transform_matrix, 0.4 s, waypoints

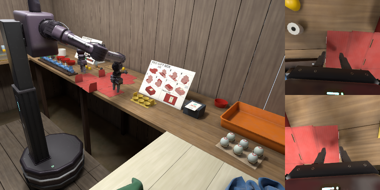R 480 -305 41, 0 9 -100, -1 -100 -9, 45. L 488 252 41, -1 -9 -100, -1 -100 9, 45. Base. Camera -384 -1446 698, 65 62 -44, 71 -70 6
right matrix: 1.000 -0.009 0.002 0.480 -0.009 -0.996 0.089 -0.305 0.002 -0.089 -0.996 0.041; gripper: 0.045
left matrix: 1.000 -0.012 -0.005 0.488 -0.012 -0.996 -0.089 0.252 -0.004 0.089 -0.996 0.041; gripper: 0.045
base: 0.000 0.000 0.000

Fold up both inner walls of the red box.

right matrix: 1.000 -0.009 0.003 0.480 -0.009 -0.996 0.087 -0.310 0.002 -0.087 -0.996 0.014
left matrix: 1.000 -0.012 -0.004 0.487 -0.012 -0.996 -0.087 0.258 -0.003 0.088 -0.996 0.015
base: 0.000 0.001 0.000
